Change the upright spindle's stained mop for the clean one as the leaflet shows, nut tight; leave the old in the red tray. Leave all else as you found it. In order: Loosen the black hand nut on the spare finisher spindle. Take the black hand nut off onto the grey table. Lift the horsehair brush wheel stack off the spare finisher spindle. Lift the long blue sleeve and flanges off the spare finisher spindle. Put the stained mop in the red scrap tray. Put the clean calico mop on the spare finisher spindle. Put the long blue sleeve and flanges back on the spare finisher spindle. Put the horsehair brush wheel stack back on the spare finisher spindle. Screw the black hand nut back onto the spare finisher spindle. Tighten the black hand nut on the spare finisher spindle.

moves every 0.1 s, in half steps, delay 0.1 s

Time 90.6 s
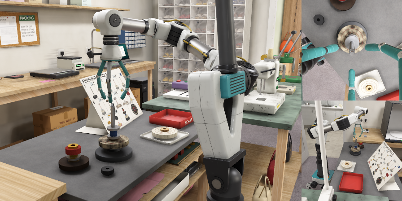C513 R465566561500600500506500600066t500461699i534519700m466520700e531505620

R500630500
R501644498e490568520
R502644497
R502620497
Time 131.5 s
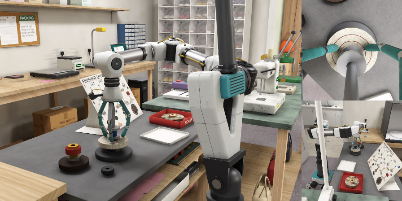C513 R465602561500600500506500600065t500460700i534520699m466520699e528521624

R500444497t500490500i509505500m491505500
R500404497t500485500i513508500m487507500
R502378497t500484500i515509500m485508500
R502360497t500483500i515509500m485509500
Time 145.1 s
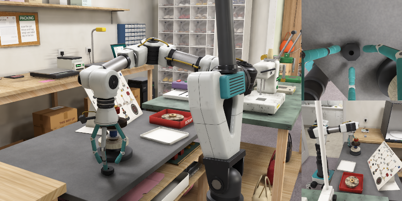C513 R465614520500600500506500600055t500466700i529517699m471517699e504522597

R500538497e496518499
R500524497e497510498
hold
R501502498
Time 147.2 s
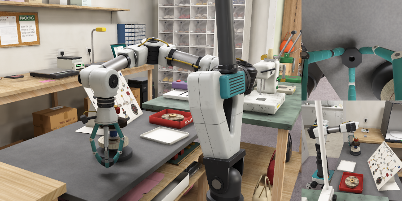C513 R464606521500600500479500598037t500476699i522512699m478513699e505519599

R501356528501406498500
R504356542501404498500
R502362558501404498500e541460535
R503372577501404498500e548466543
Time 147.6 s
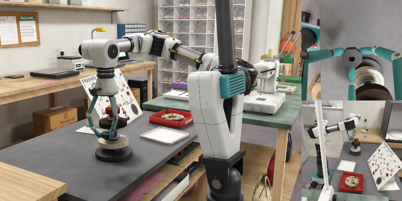C513 R465582528500600500430500571037t500476699i521512699m478513699e511511604

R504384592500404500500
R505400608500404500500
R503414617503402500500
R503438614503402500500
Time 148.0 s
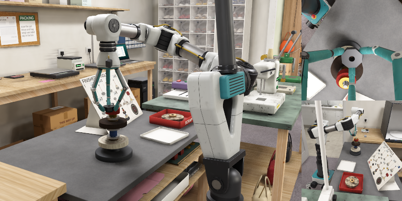C513 R465564546500600499402500522037t500476699i521512699m478513699e521509613

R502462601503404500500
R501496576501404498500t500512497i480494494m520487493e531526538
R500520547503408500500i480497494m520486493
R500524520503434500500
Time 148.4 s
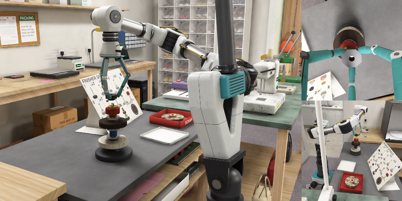C513 R465561561500600499406500466036t500477698i520510698m476514699e527512620

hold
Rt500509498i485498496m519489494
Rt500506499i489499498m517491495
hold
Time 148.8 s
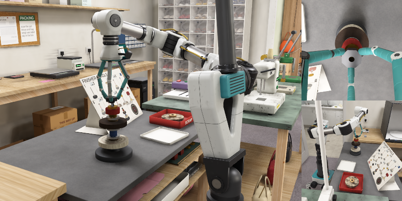C513 R465563562500600500412500452036t500477698i519512698m474513700e527514621

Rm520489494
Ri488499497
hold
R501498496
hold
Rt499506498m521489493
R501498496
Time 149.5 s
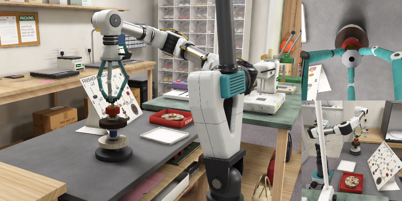C513 R465563562500600500412500452037t500477699i519512699m475513699e527514621

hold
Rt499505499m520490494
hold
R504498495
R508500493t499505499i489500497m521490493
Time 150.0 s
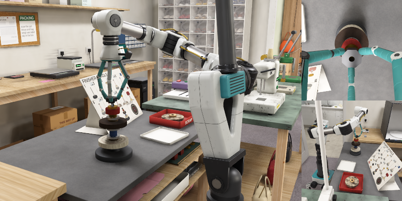C513 R465563561500600500412500452037t500477698i520512699m475513699e527514621

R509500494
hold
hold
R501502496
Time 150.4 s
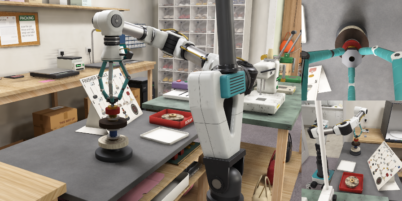C513 R466563561500600500412500452037t500477698i520512699m475514699e527514621

R501504496
R501506496
R502504497
R502502497
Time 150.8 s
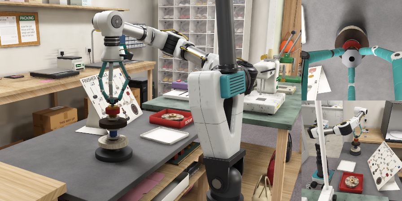C513 R466564561500600500412500452037t500477699i520512699m475514699e527515621

Rt499506499i487499497m520490494
Rt499507498i485498496m522489493
Rt499509497i483497495m524488492
Rt499510497i482496495
R501500496500506500500t499509498
R499500494500542500500t499509498
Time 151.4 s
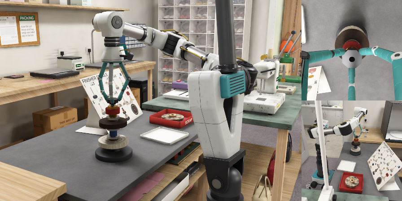C513 R466564561500600500412500453036t500478698i519512698m475514699e527515621

R498500493500584500500t499508498i482497495
R498500493500616500500t499508498
R498500493500628500500e508478499
R496500495500632500500
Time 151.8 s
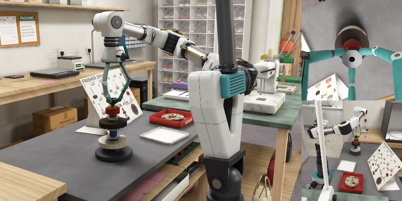C513 R466565561500600500400500508036t500478698i519513698m475515699e528512621

R496500495500632500500
R495500496500632500500e511476498
R495500496499630502500
R497500498499632502500
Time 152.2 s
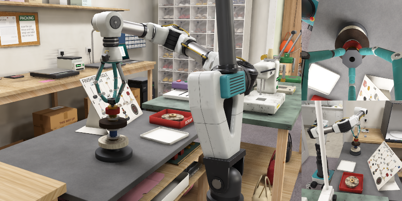C513 R465565560500600500435500576036t500478698i519513698m475515699e529507620

R496500499499632502500e516474499
R497500500500632500500
R497500500500632500500
R499500502500632500500
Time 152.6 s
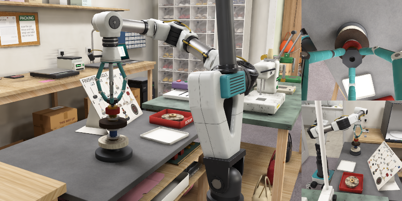C513 R465565561500600500507500600036t500478698i520513698m476515699e531503619

R499500502500632500500e514474495
R500500503500632500500
R502500501500630500500
R502500501499630502500e520466493
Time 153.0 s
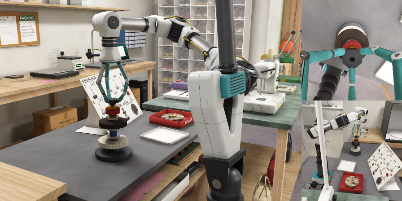C513 R464565562501600500575500566036t500478698i520512698m476515699e533498617

R504500501499632502500
R504500501500632500500
R506500499500632500500
R504500498500632500500t499508498i481499495m524487492
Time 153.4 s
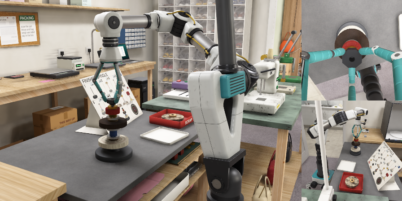C513 R465565562500600500600500495036t500478698i520512698m476515699e536492615

R505500496500632500500e519462484
R505500496500632500500
R505500496500630500500
R506500495500630500500
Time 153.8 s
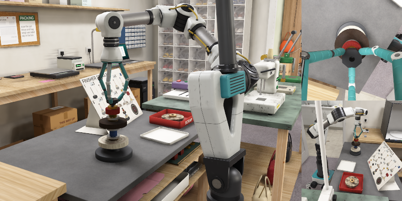C513 R466565562500600500567500426036t500478698i520512698m476514699e539485612

R505500494500630500500
R505500494501632498500e515458469
R503500492501632498500e515456463
R503500492500632500500e516456462
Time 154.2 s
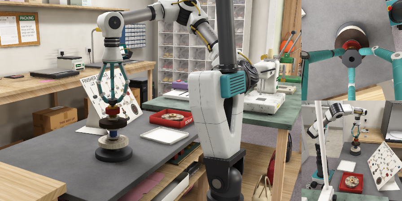C513 R466565562500600500496500400036t500477698i519513698m475514699e542478607

R502500491500632500500
R502500491500632500500
R502500491500624500500
R500500493500588500500
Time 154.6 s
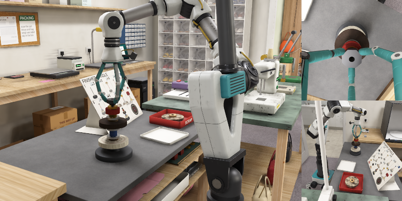C513 R466565561500600500427500431036t500478698i519513698m475514699e544470600

hold
R501500496500516500500
hold
hold
